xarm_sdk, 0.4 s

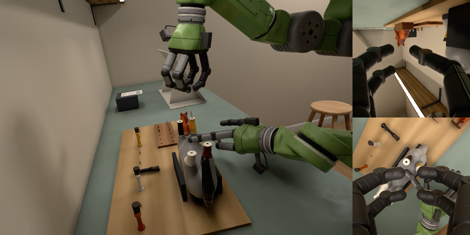R 574 -203 224, 17 -5 -98, -85 -51 -13, 15, tips 19 -15 130, 18 16 131, -18 15 131, -18 -15 131. L 489 -214 80, 32 -92 -21, 95 32 6, 21, tips 18 4 145, 18 -33 147, -18 -33 146, -18 109 122. Base. Camera 733 260 359, -24 -89 -38, -94 31 -12
right.set_servo_cartesian([574.3, -202.9, 223.6, -172.6, -7.4, -59.8])
right.set_gripper_position(99)
right.move_thumb(18.5, -15.0, 130.2)
right.move_index(18.4, 15.7, 131.0)
right.move_middle(-18.4, 15.4, 130.7)
right.move_ring(-18.4, -15.4, 130.8)
left.set_servo_cartesian([488.5, -213.5, 79.9, 163.9, 77.1, 92.9])
left.set_gripper_position(143)
left.move_thumb(18.4, 4.3, 145.1)
left.move_index(18.4, -32.9, 146.8)
left.move_middle(-18.4, -32.8, 146.5)
left.move_ring(-18.4, 109.1, 122.4)
base.move(0.0, 0.0, 0.0)

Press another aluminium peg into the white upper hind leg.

right.set_servo_cartesian([578.0, -204.4, 222.7, -174.8, 3.9, -82.7])
right.move_thumb(18.6, -15.0, 130.2)
right.move_index(18.4, 15.8, 130.9)
right.move_middle(-18.4, 15.1, 130.4)
right.move_ring(-18.4, -15.0, 130.6)
left.set_servo_cartesian([486.1, -213.0, 65.8, 186.0, 77.1, 114.3])
left.set_gripper_position(146)
left.move_thumb(18.4, 4.8, 145.3)
left.move_index(18.4, -33.0, 146.7)
left.move_middle(-18.4, -33.1, 146.7)
left.move_ring(-18.4, 107.4, 124.0)
base.move(0.2, -0.1, 0.0)
